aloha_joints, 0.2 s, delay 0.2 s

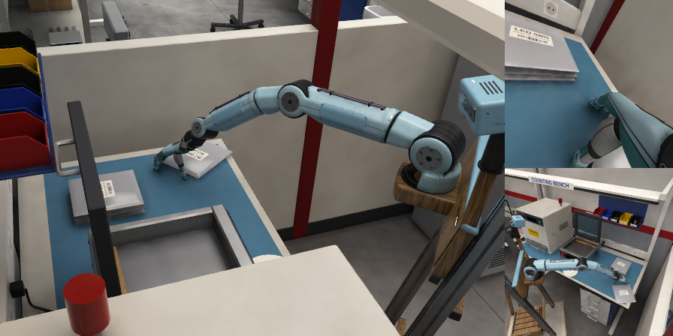R joints 10 84 11 45 16 15 -26, 1049 -88 864, 3 14 -99, 100 3 3, 96, tips 15 -12 123, 21 106 124, 4 107 125, -13 107 122, -28 104 102. Torso joints 802. Camera 185 1244 2016, 31 -75 -58, -91 -41 5
[0.174, 1.468, 0.196, 0.788, 0.280, 0.258, -0.449, 1.00, 0.015, -0.012, 0.123, 0.021, 0.106, 0.124, 0.004, 0.107, 0.125, -0.013, 0.107, 0.122, -0.028, 0.104, 0.102, 0.802]

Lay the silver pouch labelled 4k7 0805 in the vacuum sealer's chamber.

[0.177, 1.470, 0.120, 0.758, 0.298, 0.270, -0.365, 1.00, 0.015, -0.012, 0.123, 0.021, 0.106, 0.124, 0.004, 0.106, 0.125, -0.013, 0.107, 0.122, -0.028, 0.104, 0.102, 0.802]
